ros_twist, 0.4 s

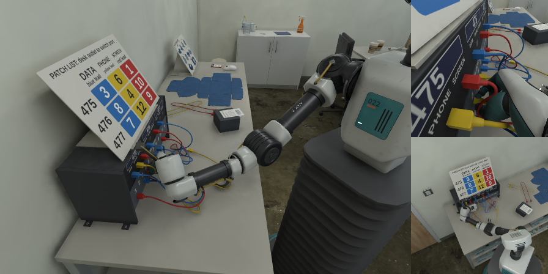R 611 -396 89, 48 -42 -77, -68 -73 -2, 0, tips 9 39 122, 15 60 127, 7 45 63, -10 43 56, -22 42 51. Base. Camera 726 240 683, -39 -71 -58, -87 49 0

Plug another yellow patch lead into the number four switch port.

twist: {linear: {x: -0.008, y: 0.005, z: 0.000}, angular: {x: 0.00, y: 0.00, z: 0.03}}
gripper: {position: 0.000}
thumb: {thumb_x: -0.004, thumb_y: -0.004, thumb_z: 0.005}
index: {index_x: -0.003, index_y: 0.006, index_z: 0.004}
middle: {middle_x: 0.000, middle_y: -0.002, middle_z: 0.003}
ring: {ring_x: 0.000, ring_y: -0.003, ring_z: 0.001}
little: {little_x: 0.000, little_y: 0.000, little_z: 0.000}
cmd_vel: {linear: {x: 0.001, y: 0.000}, angular: {z: 0.002}}
